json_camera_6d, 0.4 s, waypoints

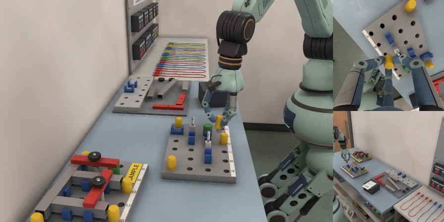R 152 21 872, -8 92 39, -39 -39 84, 19, tips 0 -16 147, 16 9 146, -15 9 147. Base. Camera 1370, 0 -91 -41
{"arm": {"position": [0.152, 0.021, 0.872], "rotation": [-0.919, 0.086, -0.384, -0.386, -0.392, 0.835], "gripper": 0.019, "thumb": [0.000, -0.016, 0.147], "index": [0.016, 0.009, 0.146], "middle": [-0.015, 0.009, 0.147]}, "base": [0.000, 0.000, 0.000]}

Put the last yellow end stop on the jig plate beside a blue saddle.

{"arm": {"position": [0.168, 0.082, 0.864], "rotation": [-0.912, 0.089, -0.400, -0.402, -0.382, 0.832], "gripper": 0.004, "thumb": [0.000, -0.002, 0.141], "index": [-0.001, 0.000, 0.137], "middle": [0.003, -0.002, 0.137]}, "base": [0.000, 0.000, 0.000]}
